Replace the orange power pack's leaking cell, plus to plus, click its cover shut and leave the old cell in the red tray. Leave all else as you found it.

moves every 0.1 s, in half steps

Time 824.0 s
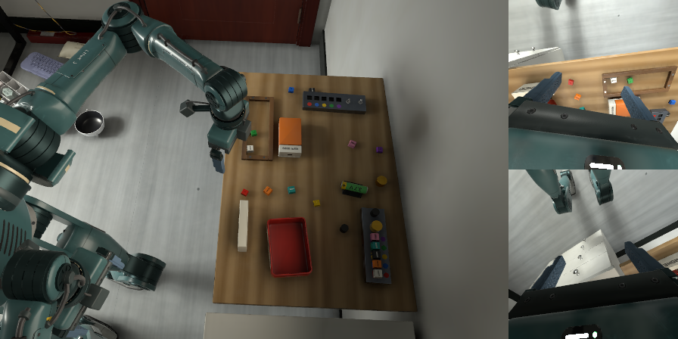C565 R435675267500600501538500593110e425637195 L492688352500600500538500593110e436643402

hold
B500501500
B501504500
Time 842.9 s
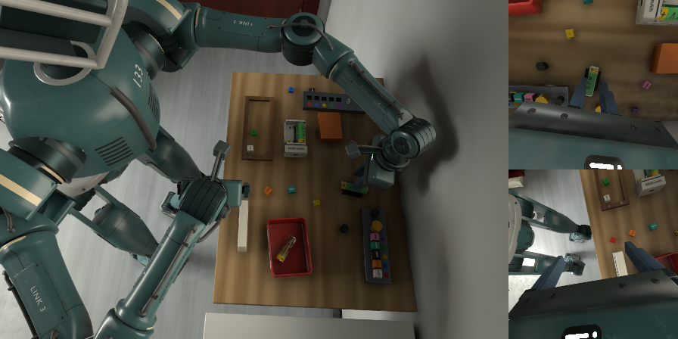C565 R484684326503587550600499495110e442654239 L567700337480598505524500597024e529641392

L503530495
L502536497
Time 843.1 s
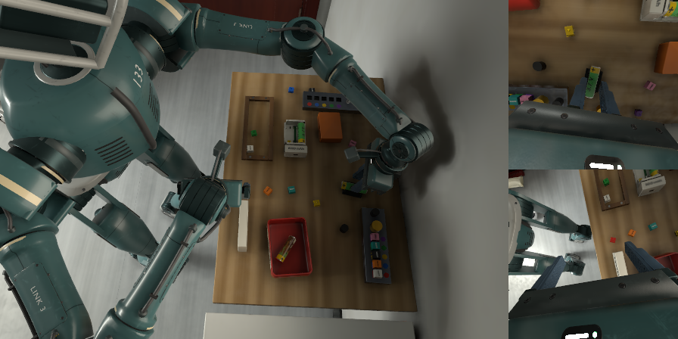C565 R484684326503587550600499495110e442654239 L567702337480598505524500597024e529643391

L501532498
L500528500
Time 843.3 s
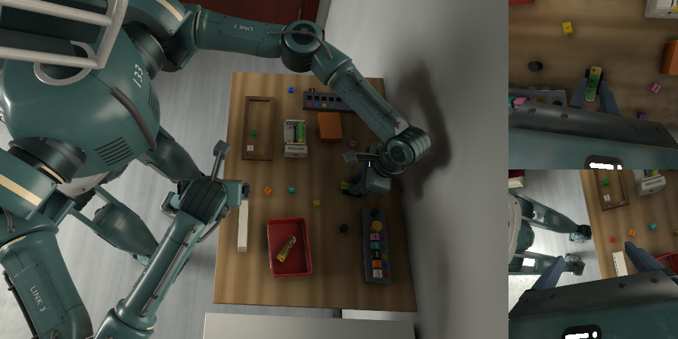C565 R484684326503587550600499495110e442654239 L567707337480598505524500597024e529645390

L500520500500500500476
L500510500
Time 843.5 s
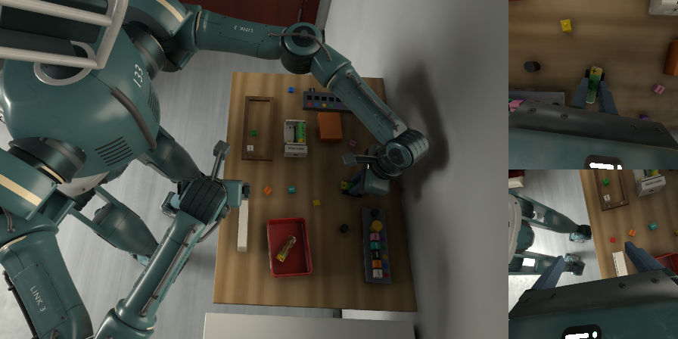C565 R484684326503587550600499495110e442654239 L567708337480598505524500597018e529646390

L500504500
hold
L500500500
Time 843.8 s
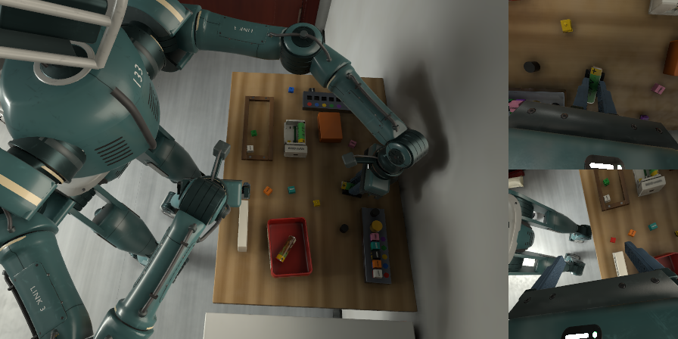C565 R484684326503587550600499495110e442654239 L567708337480598505524500597017e529646390

L500488500
L500468500
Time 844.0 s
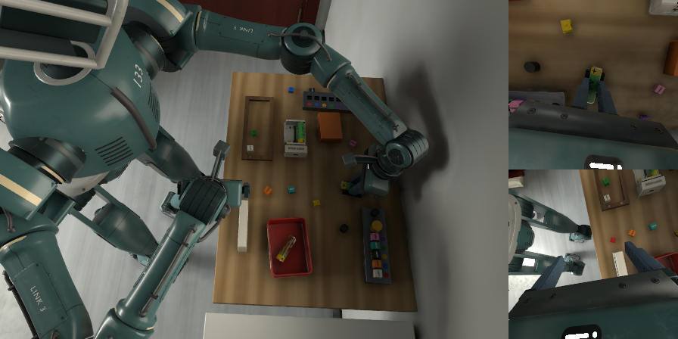C565 R484684326503587550600499495110e442654239 L567708337480598505524500597017e529646390

L497440505
L489426510501496498500
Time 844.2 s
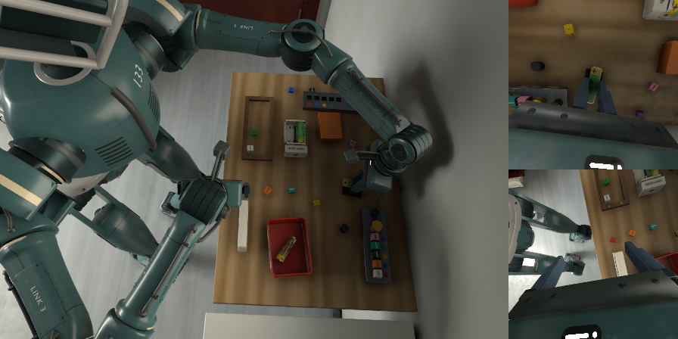C565 R484684326503587550600499495110e442654239 L567702337480598505524500597017e529643391

L476440523501470498500e506460558
L462466537500444500500e506470591
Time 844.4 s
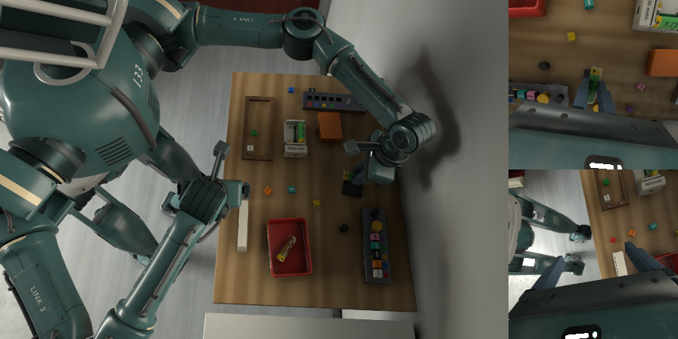C565 R484684326503587550600499495110e442654239 L566696338481598505521499598017e530639397

L449486550499428502500e502482613
L440496557501422503500
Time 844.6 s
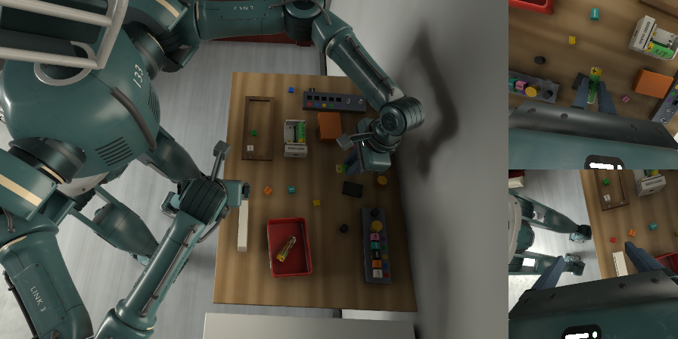C565 R484684326503586550600499495110e442654239 L560694344480598498490500600017e530637408

L439498558502422501500
L442500558502422501500
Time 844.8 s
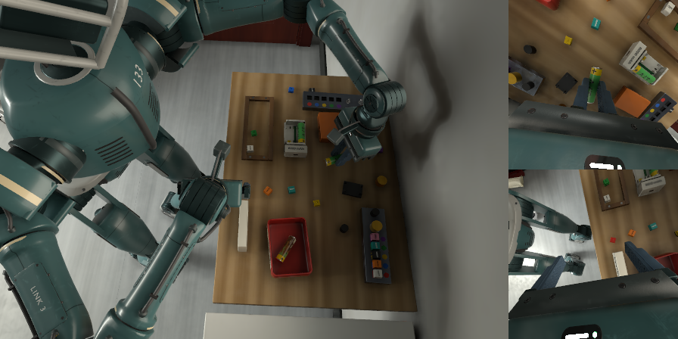C565 R484684326503586550600499495110e442654239 L554693350482598493463500593017e529636421

L442500558499422502500
L442500558499422502500e463496600
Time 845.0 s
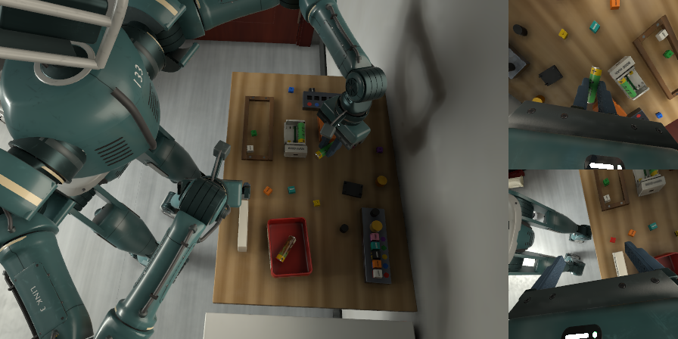C565 R484684326503586550600499495110e442654239 L548693356484598487438500579017e526636432

L442502558500422500500
L444504559502422501500
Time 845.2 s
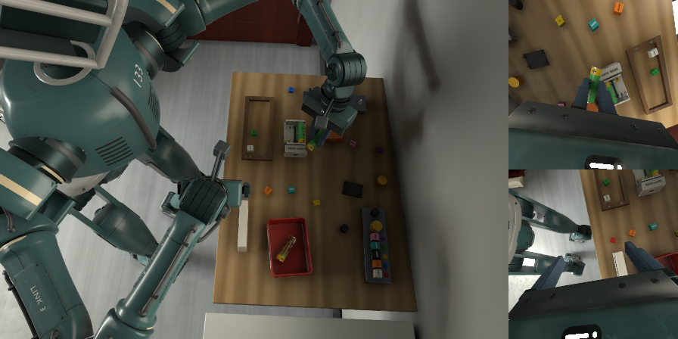C565 R484684326503586550600499495110e442654239 L543693360487598484423501564017e521636442

L445518557502424501500
L450532553502428501500
